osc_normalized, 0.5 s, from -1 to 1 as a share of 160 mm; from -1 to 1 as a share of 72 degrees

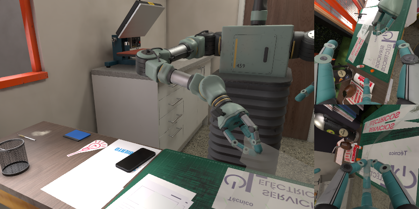R 562 78 141, 51 69 -52, -31 -41 -86, 0, tips 0 -8 148, 6 5 149, -6 4 148. L 497 224 276, 56 -48 -68, -74 -65 -15, 142, tips 0 82 147, 71 -41 147, -71 -41 147. Camera 1179 103 460, -84 -44 -32, -46 89 -2

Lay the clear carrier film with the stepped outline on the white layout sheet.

[-0.253, -0.018, -0.438, -0.051, 0.038, 0.007, 0.86, 0.000, 0.000, 0.000, 0.000, 0.000, 0.000, 0.000, 0.000, 0.000, 0.000, 0.000, 0.000, 0.000, 0.000, 0.000, -1.00, 0.000, 0.000, 0.000, 0.000, 0.000, 0.000, 0.000, 0.000, 0.000]
